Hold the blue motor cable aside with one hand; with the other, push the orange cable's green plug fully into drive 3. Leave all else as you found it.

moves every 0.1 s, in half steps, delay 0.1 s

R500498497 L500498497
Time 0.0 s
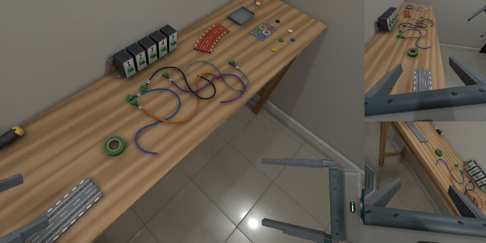C561 R558627271421556525501461592128e641643196 L432619263565549558574474438128e348626160

B500497502
B501489506
B503479512
B504468518
B505459523
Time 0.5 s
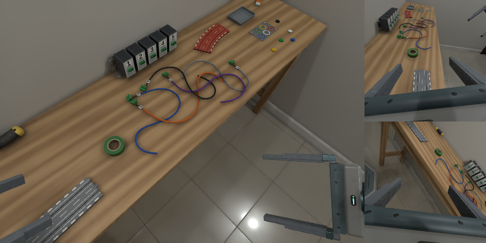C561 R559626274420556523499461592128e644643200 L434619263564549560576474440128e352626159

B507451527
B508444531
B509439535
B509435537
B509434538
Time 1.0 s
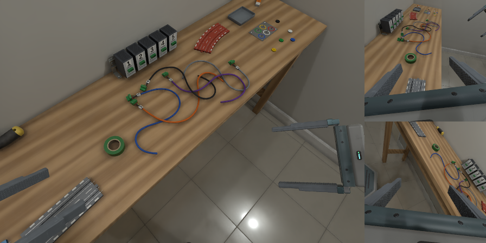C561 R572627297418556512487461591128e666643236 L449619270556549567583474451128e383626156

B510434538
B510435536
B509439534
B507444532
B506451528
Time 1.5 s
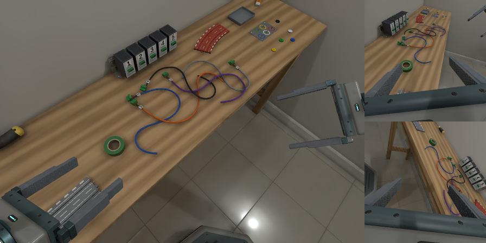C561 R582627320417556502476461589128e681643268 L463619278547549574588474461128e407626156

B505459523
B504469518
L497500497 B503478513
B502489507
hold
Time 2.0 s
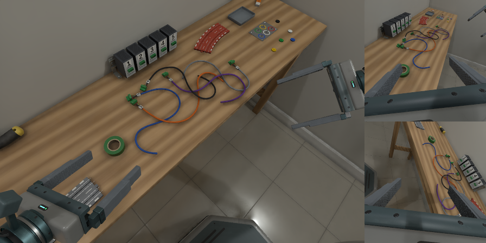C561 R585627334417556496469461587128e689643292 L470619284541549577591474468128e426626158

hold
hold
hold
R496498504500502500460 L503500503499500501460
R461494522496510496460 L501506514496500504460
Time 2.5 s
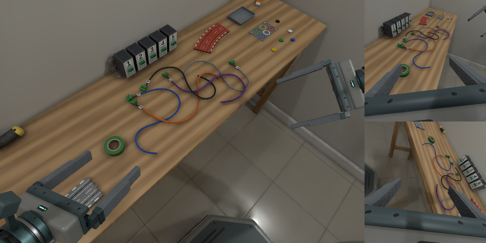C561 R585627334417556496469461587127e689643292 L469619283541549577591474468128e426626158

R420486543493518493460 L500514530493500510460
R388484560488524489460 L498520544491498513460
R379482568488528489460 L499524548489498515460
R391482560490526491479 L501520544491498513470
R412484549491522492500e477398609 L502514534493500510500
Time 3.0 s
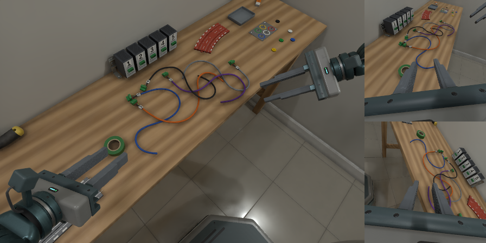C561 R565625344421562503480470593027e685627315 L469623291537557574593479470026e425627170

R425484540494520495500e479396592 L501512528495500509500
R434486537493518496500e471412579 L501510525495498509500
R438490535494518495500e457444571 L503510524495498509500
R439490534493516496500e429498563 L501510523493498507500
R439492531494516495500e405536560 L502512521493500507500
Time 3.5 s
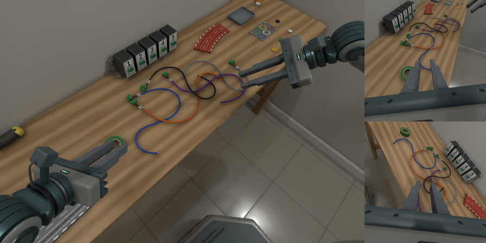C561 R551623352425566510491475596027e678613332 L469626297533562572594483471026e424627179

R436492531493516496500e395550556 L502512521493500507500
R422494532493520493500e373548563 L504514525493500510500
R407494534491524492500 L504514531492498512500
R387500532488530489500 L506518535491498513500
R371506526485534487500 L506522541489498515500
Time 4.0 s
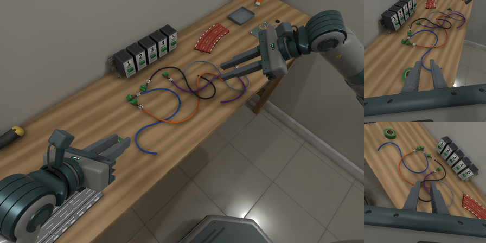C561 R537622359429569515502481598027e659621341 L470629302529567568595487472026e425627186

R363516513484538485500 L509524541489500515500
R360524499484542482500 L510524542489500515500
R363534484484544482500 L509528541489498515500
R367542471481546482500 L510530539489498515500
R372550459481546482500e324490500 L509534535491498513500
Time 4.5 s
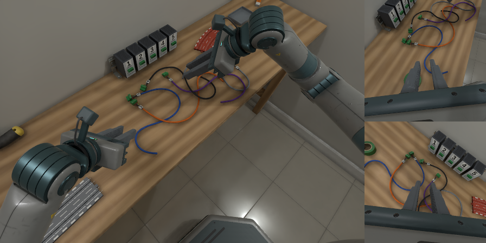C561 R510627360443579523526491596027e619625351 L471634311522575563596495473026e426625199

R376554452481544482500e344464502 L509536532493500510500
R379558449482544484500e361440504 L508538527495500509500
R382560449482542484500e364446492 L508540524
R389568453485536487500e373472476 L508540521
R402582459488528489500 L506542517
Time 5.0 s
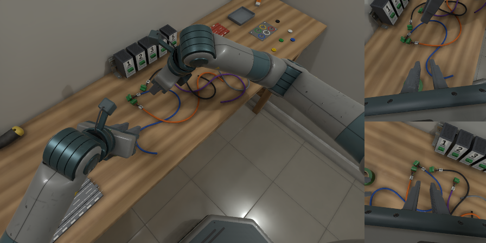C561 R485639351461588526554499584027e587618351 L473642317517579560596499474026e429626208

R426576468 L506534514
R458552481 L505522507
R483524489499504501500
R497508494499502501500
L503500500499500501500
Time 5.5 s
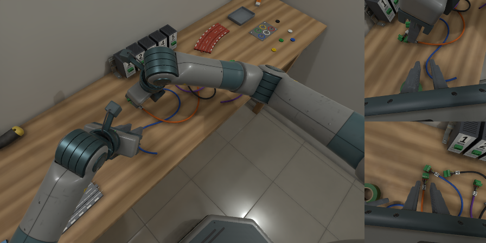C561 R473650346467591526562500578027e572619345 L473648319517579560596500474026e431630209

hold
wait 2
L501496499
hold
R503496500 L503494497
R504496498 L503494497
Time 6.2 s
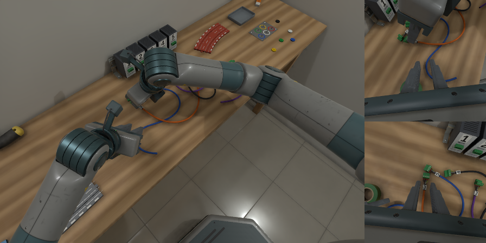C561 R473650346467591526562500578027e572620345 L473648320516579559596500474026e431629209

hold
hold
R501498499
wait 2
L503522506501498501500
L505542513
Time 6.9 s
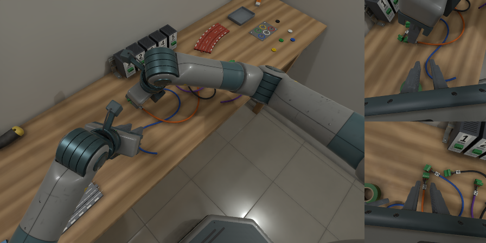C561 R473650346467591526562500578027e572620345 L473647319516579559596500474026e431629209

L505554515
L505546515
L503530508
L504516504
hold
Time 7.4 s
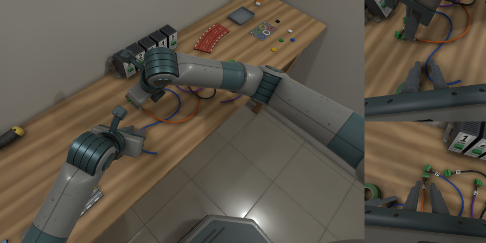C561 R473650346467591526562500578027e572620345 L474656322515579560597500474026e434633209

hold
hold
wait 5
R496514504 L501500499500500500474
R490530508
R488540510
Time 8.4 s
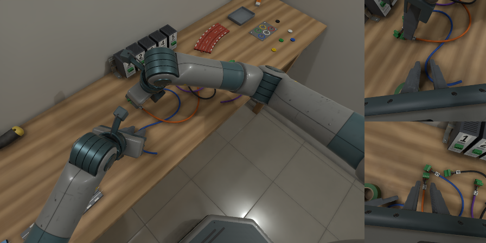C561 R473650346467591526562500578027e572620345 L474657322515579560597501474015e434634209

R488538510 L500498500
R492526506501498501500
hold
hold
hold
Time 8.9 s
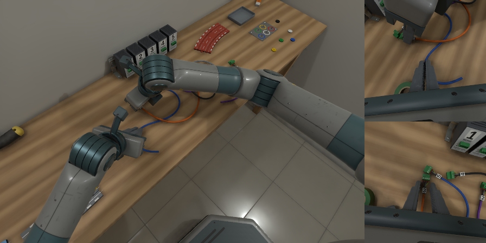C561 R471657348467591526562500579027e572623344 L474657322516579560597500474005e434634209

hold
R501498499500500500474
hold
hold
hold
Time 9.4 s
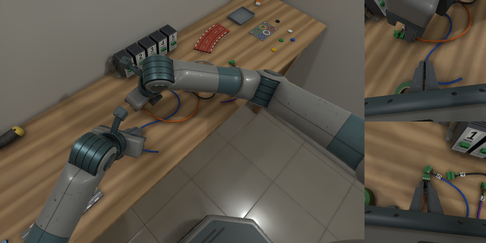C561 R471657348467591526561500579010e572623344 L474657322515579560597500474005e434634209

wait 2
R508468512499502501500
R516440530 L500494497
R530430557501506501500 L495468490
R542444576500508500500 L486440479
R552466591500508500500 L474426463
